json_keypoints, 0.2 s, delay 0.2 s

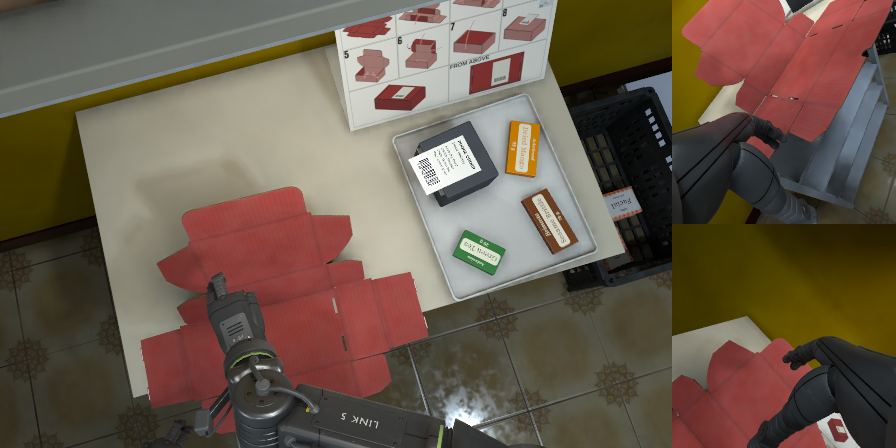R 604 36 268, 20 5 -98, 95 23 21, 81, tips 13 -10 103, 20 88 105, 5 89 105, -8 34 55, -18 33 51. L 406 206 48, 0 0 -100, -91 41 0, 74, tips 13 4 104, 20 -83 105, 5 -83 105, -9 -33 55, -18 -33 50. Base. Camera 538 -101 1052, 20 -4 -98, -21 -98 0
{"right": {"points": [579.2, 30.4, 385.3, 556.0, 24.7, 257.4, 651.6, 48.0, 278.6], "thumb": [13.2, -10.0, 103.3], "index": [19.9, 88.4, 104.6], "middle": [5.0, 88.6, 105.0], "ring": [-8.4, 33.6, 55.5], "little": [-17.9, 32.9, 50.8]}, "left": {"points": [405.5, 206.4, 168.0, 362.7, 225.4, 47.8, 448.6, 186.4, 48.2], "thumb": [13.0, 4.3, 104.2], "index": [19.6, -82.6, 105.4], "middle": [5.4, -82.7, 105.1], "ring": [-8.5, -33.4, 55.5], "little": [-18.1, -32.6, 50.0]}, "base": [0.0, 0.0, 0.000]}

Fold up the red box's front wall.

{"right": {"points": [580.1, 2.5, 350.1, 559.3, -10.2, 224.6, 636.7, 30.4, 238.9], "thumb": [12.8, -2.2, 105.9], "index": [19.8, 76.4, 106.5], "middle": [5.0, 76.5, 106.0], "ring": [-8.4, 34.3, 56.0], "little": [-17.9, 32.9, 50.0]}, "left": {"points": [394.3, 188.1, 167.4, 378.1, 195.0, 44.0, 437.7, 164.8, 52.9], "thumb": [13.0, -19.0, 103.2], "index": [19.6, -68.7, 105.4], "middle": [5.4, -68.0, 104.2], "ring": [-8.5, -34.4, 54.5], "little": [-17.9, -32.6, 49.9]}, "base": [0.1, 0.1, 0.000]}
